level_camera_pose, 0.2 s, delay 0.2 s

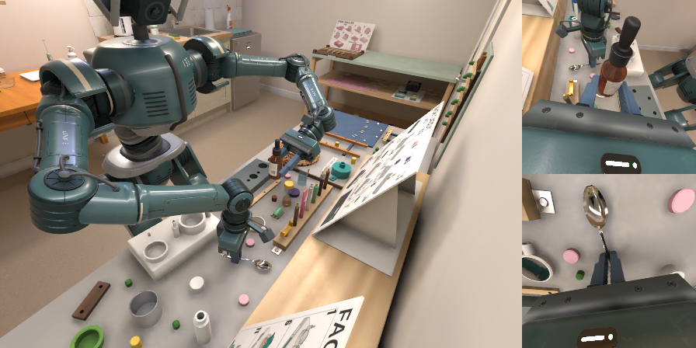R -41 593 445, -1 100 0, -29 -1 -96, 7. L 64 428 619, -66 48 -58, -65 2 76, 35. Base. Camera 605, 2 59 81, 100 -4 0
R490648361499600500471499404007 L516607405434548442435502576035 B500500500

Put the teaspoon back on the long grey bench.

R490645361499600500471499404021 L507608406434547442435502576000
